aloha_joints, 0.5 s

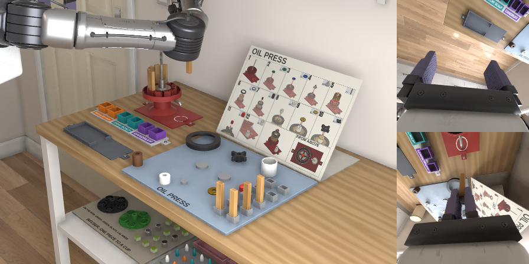R joints 74 51 -67 85 79 -100 -39, 583 -368 276, 0 0 -100, 94 -35 0, 11. L joints 98 13 -81 113 102 -97 94, 378 -30 387, 0 0 -100, -12 -99 0, 94. Torso joints 460. Base. Camera -989 -1202 837, 80 41 -44, 46 -89 1
[1.714, 0.235, -1.417, 1.968, 1.772, -1.692, 1.635, 1.00, 1.296, 0.890, -1.167, 1.484, 1.378, -1.741, -0.674, 0.12, 0.460, 0.000, 0.000, 0.000]

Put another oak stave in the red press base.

[1.714, 0.236, -1.417, 1.968, 1.771, -1.692, 1.635, 1.00, 1.374, 0.566, -1.193, 1.164, 1.303, -1.748, -0.675, 0.00, 0.460, 0.000, 0.000, 0.000]
